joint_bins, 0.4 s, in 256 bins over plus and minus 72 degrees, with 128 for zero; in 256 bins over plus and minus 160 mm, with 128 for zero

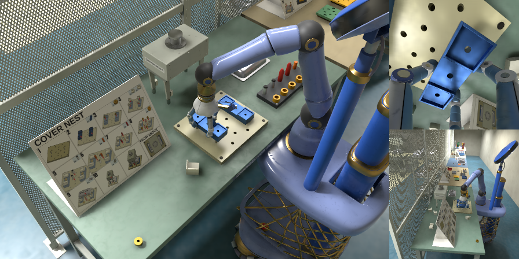R joints -26 12 23 108 -6 62 -40, 339 281 80, -1 -2 -100, -1 100 -2, 64, tips 0 -39 149, 33 23 148, -34 24 148. Torso joints 432. Base. Camera -271 976 1146, 45 -47 -76, -72 -70 0

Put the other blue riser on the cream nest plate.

127 131 128 130 126 124 130 88 128 128 128 128 128 128 128 128 128 128 128 128 128
